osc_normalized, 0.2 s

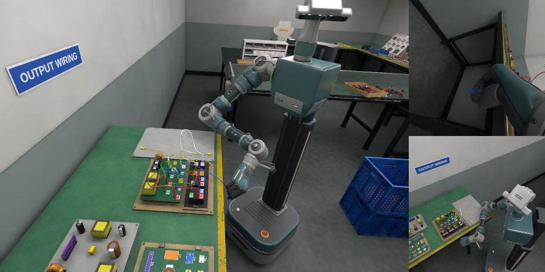R 438 54 733, 40 -36 -84, 74 67 7, 0, tips 15 35 125, 16 56 126, 6 43 74, -10 40 66, -21 39 59. Base. Camera 942 457 1425, -55 -64 -54, -78 62 5

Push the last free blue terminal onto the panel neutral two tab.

[0.000, 0.000, 0.000, 0.000, 0.000, 0.000, 1.00, 0.001, 0.028, -0.011, 0.005, -0.023, -0.009, 0.000, 0.000, -0.010, 0.000, -0.001, -0.015, 0.003, 0.000, -0.006, 0.000, 0.000, 0.000]
